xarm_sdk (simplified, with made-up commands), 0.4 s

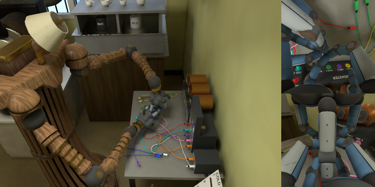R 596 351 131, 41 91 -3, 64 -31 -71, 9, tips 0 -17 179, 14 0 178, 0 12 178, -14 0 178. L 609 383 134, 9 19 -98, -91 41 0, 0, tips 0 8 161, 115 0 177, 0 -8 161, -115 0 177. Base. Camera 921 -841 1328, -27 72 -64, 95 32 -5
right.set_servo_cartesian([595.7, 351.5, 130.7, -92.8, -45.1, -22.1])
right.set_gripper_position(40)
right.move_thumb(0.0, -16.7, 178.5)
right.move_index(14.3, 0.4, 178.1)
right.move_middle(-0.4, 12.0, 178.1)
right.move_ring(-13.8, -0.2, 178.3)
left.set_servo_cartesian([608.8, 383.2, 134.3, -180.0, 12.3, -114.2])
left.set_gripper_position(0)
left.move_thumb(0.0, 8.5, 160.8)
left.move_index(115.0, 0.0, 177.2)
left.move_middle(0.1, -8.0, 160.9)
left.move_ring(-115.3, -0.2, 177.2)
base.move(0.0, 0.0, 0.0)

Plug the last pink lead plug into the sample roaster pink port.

right.set_servo_cartesian([595.8, 351.2, 130.4, -92.8, -45.1, -22.1])
right.set_gripper_position(0)
right.move_thumb(0.0, -2.3, 169.8)
right.move_index(-7.1, 0.2, 164.4)
right.move_middle(-0.4, -8.4, 164.6)
right.move_ring(7.3, -0.1, 164.5)
left.set_servo_cartesian([608.8, 383.4, 134.6, -180.0, 12.3, -114.1])
left.set_gripper_position(40)
left.move_thumb(0.0, 16.2, 161.8)
left.move_index(125.4, 0.0, 172.2)
left.move_middle(0.2, -15.9, 161.9)
left.move_ring(-125.2, -0.2, 172.3)
base.move(0.2, 0.1, 0.0)
